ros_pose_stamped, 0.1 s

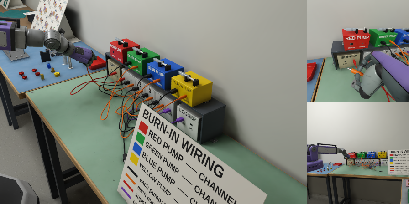R 665 161 944, 8 54 -84, 99 -16 -1, 0, tips 18 37 104, 19 58 104, 7 33 70, -8 29 65, -17 30 57. Base. Camera 730 -1240 1530, 15 85 -51, 98 -18 -1
pose: {position: {x: 0.6653, y: 0.1607, z: 0.9436}, orientation: {x: -0.729, y: -0.622, z: -0.215, w: 0.188}}
gripper: {position: 0.0000}
thumb: {thumb_x: 0.0183, thumb_y: 0.0369, thumb_z: 0.1037}
index: {index_x: 0.0192, index_y: 0.0577, index_z: 0.1038}
middle: {middle_x: 0.0068, middle_y: 0.0327, middle_z: 0.0701}
ring: {ring_x: -0.0077, ring_y: 0.0287, ring_z: 0.0646}
little: {little_x: -0.0167, little_y: 0.0305, little_z: 0.0569}
base: {forward: 0.0000, left: 0.0000, turn_left: 0.000}

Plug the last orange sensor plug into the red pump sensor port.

pose: {position: {x: 0.6806, y: 0.1547, z: 0.9590}, orientation: {x: -0.778, y: -0.552, z: -0.241, w: 0.182}}
thumb: {thumb_x: 0.0193, thumb_y: 0.0449, thumb_z: 0.0987}
index: {index_x: 0.0209, index_y: 0.0488, index_z: 0.0987}
middle: {middle_x: 0.0068, middle_y: 0.0333, middle_z: 0.0708}
ring: {ring_x: -0.0080, ring_y: 0.0289, ring_z: 0.0632}
little: {little_x: -0.0159, little_y: 0.0306, little_z: 0.0576}
base: {forward: 0.0001, left: 0.0000, turn_left: 0.000}
